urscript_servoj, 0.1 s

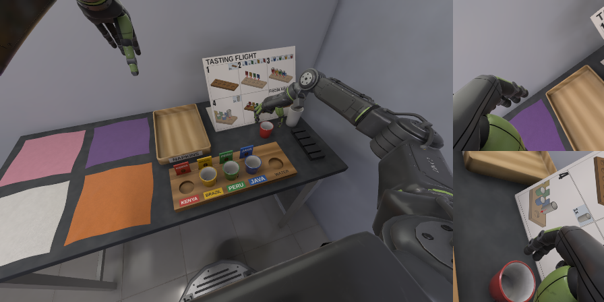R joints 65 56 -63 68 100 -63 -46, 571 -361 76, 0 0 -100, 66 75 0, 74, tips 15 2 124, 24 91 126, 7 91 126, -10 40 66, -21 39 60. L joints 103 15 -65 73 62 -99 51, 588 51 372, 0 0 -100, -100 0 0, 96, tips 15 12 123, 21 -106 124, 4 -106 125, -13 -107 122, -28 -104 102. Torso joints 438. Base. Head -18 50. Camera 98 -26 552, 61 -20 -77, -31 -95 0
servoj([1.1401, 0.9778, -1.0909, 1.1880, 1.7538, -1.1073, -0.8037]) # right
rq_move(58) # right
set_thumb([0.015, 0.002, 0.124]) # right
set_index([0.024, 0.091, 0.126]) # right
set_middle([0.007, 0.091, 0.126]) # right
set_ring([-0.010, 0.040, 0.066]) # right
set_little([-0.021, 0.039, 0.060]) # right
servoj([1.7899, 0.2560, -1.1419, 1.2686, 1.0774, -1.7218, 0.8844]) # left
rq_move(0) # left
set_thumb([0.015, 0.012, 0.123]) # left
set_index([0.021, -0.106, 0.124]) # left
set_middle([0.004, -0.106, 0.125]) # left
set_ring([-0.013, -0.107, 0.122]) # left
set_little([-0.028, -0.104, 0.102]) # left
set_torso([0.438])
set_base([0.000, 0.000, 0.0000])
set_head([-0.3140, 0.8714])

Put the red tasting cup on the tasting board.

servoj([1.1203, 0.9693, -1.0890, 1.1753, 1.7537, -1.0901, -0.8190]) # right
rq_move(57) # right
set_middle([0.006, 0.091, 0.126]) # right
set_little([-0.021, 0.039, 0.059]) # right
